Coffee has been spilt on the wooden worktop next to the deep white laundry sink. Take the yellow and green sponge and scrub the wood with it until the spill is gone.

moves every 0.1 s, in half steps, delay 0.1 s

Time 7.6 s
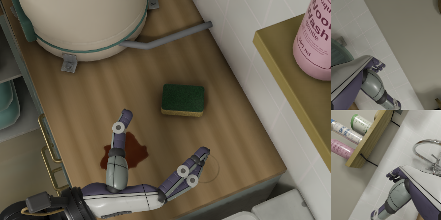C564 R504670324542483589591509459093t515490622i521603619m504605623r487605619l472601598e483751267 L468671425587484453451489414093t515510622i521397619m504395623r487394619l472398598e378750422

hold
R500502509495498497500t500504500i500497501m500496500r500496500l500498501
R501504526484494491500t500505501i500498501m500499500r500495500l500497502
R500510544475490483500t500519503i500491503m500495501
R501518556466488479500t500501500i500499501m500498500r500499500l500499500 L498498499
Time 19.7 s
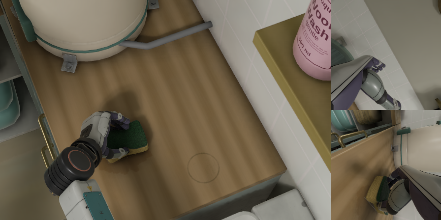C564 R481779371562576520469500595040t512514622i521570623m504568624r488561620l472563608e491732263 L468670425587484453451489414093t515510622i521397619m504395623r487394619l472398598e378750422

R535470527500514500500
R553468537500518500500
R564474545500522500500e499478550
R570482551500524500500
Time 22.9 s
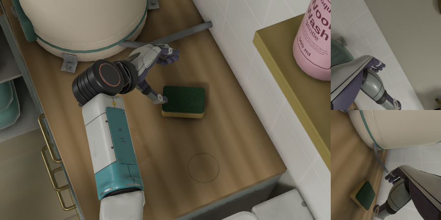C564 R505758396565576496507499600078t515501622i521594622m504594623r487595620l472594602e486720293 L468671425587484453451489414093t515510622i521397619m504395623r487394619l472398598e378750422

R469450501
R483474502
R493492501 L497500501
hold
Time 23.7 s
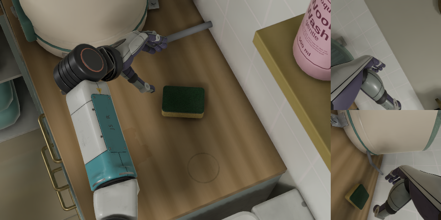C564 R499747396565576496507500600078t515501622i521594622m504594623r487595620l472594602e486714295 L468671425587484453451489414093t515510622i521397619m504395623r487394619l472398598e379750422

hold
hold
hold
hold
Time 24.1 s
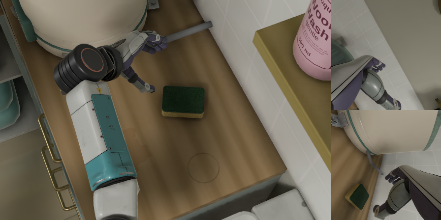C564 R499747396565576496507500600078t515501622i521594622m504594623r487595620l472594602e486714295 L468671425587484453451489414093t515510622i521397619m504395623r487394619l472398598e378750422

hold
hold
hold
hold
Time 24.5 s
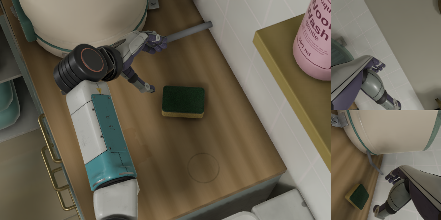C564 R499747396565576496507500600078t515501622i521594622m504594623r487595620l472594602e486714295 L468671425587484453451489414093t515510622i521397619m504395623r487394619l472398598e378750422

hold
hold
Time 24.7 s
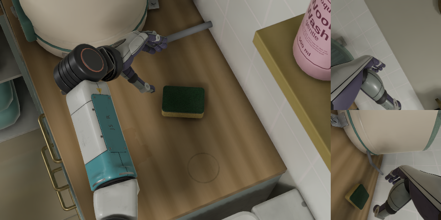C564 R499747396565576496507500600078t515501622i521594622m504594623r487595620l472594602e486714295 L468671425587484453451489414093t515510622i521397619m504395623r487394619l472398598e378750422

hold
hold
hold
hold
L499498497
L500500500
hold
L497498501
hold
L498498499
hold
L499498497
done
